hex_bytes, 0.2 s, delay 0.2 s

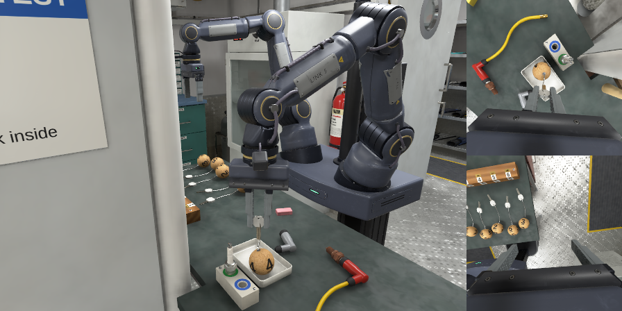R -154 166 1186, 0 100 0, -49 0 87, 110. L 45 321 538, -1 99 -10, -99 1 16, 21. Camera 1322, 0 32 95, 100 2 0

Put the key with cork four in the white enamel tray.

8038058038008008000007AF81E8EC8039B37F9FFF
